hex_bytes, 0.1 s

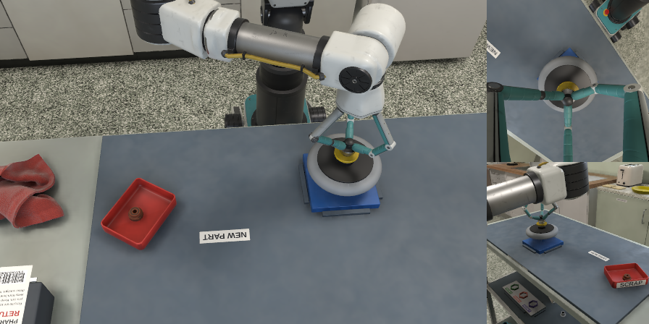R 190 808 605, 0 100 0, 93 0 37, 14, tips 0 -13 167, 12 7 167, -11 7 167. Camera 928, -1 81 59, 100 2 0

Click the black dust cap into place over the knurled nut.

8038057DF7FF8007EFE878007F4801800800800800800800
